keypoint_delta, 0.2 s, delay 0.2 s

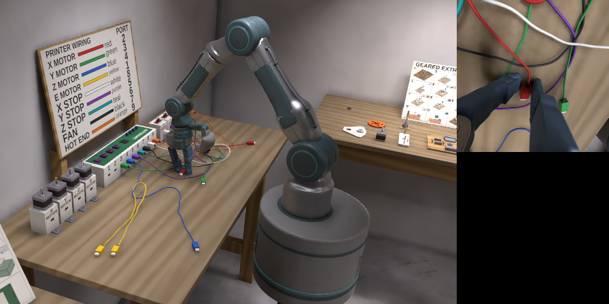R -88 848 1584, 15 99 -7, 90 -16 -41, 23. Base. Camera 1701, 3 43 90, 100 -7 0

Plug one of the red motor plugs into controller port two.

R501484500 B500500500
